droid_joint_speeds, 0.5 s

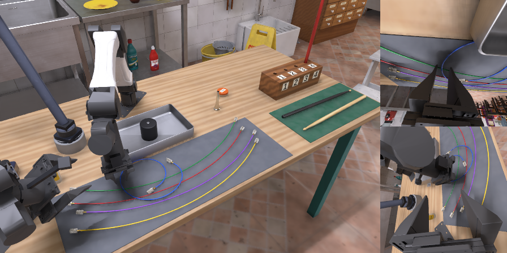R joints -27 -25 138 86 39 97, 234 -210 158, 16 78 -60, 77 -48 -42, 75. L joints 65 31 87 43 98 17, 257 -95 23, 26 -24 -93, 72 69 2, 28. Camera 651 -559 695, -27 73 -63, 94 35 0

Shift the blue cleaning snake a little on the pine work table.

[0.00, 0.00, 0.00, 0.00, 0.00, 0.00, 0.00, 0.00, 0.02, 0.06, -0.13, -0.04, -0.01, 1.00]
